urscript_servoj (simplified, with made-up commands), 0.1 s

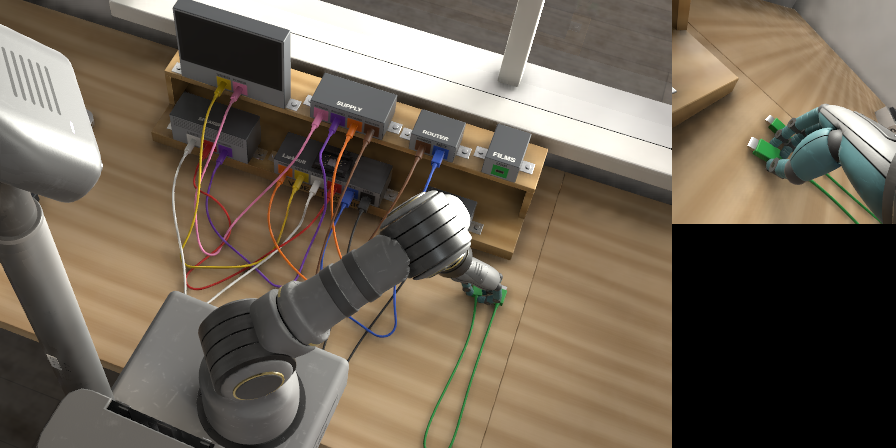R joints 48 55 31 109 -103 51 148, 444 -227 792, 11 1 -99, 5 -100 0, 9, tips 12 28 104, 22 50 106, 5 48 104. Torso joints 581. Base. Camera -395 -268 2160, 53 19 -83, 39 -92 4
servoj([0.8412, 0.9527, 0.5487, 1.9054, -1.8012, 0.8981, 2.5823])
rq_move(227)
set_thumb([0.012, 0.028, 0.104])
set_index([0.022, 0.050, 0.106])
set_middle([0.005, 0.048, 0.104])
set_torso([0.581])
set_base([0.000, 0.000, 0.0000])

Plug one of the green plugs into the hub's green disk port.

servoj([0.8520, 0.9122, 0.5651, 1.9228, -1.7664, 0.8970, 2.5530])
rq_move(255)
set_thumb([0.015, 0.049, 0.096])
set_index([0.018, 0.038, 0.101])
set_middle([0.004, 0.040, 0.101])
set_base([0.000, 0.000, 0.0005])
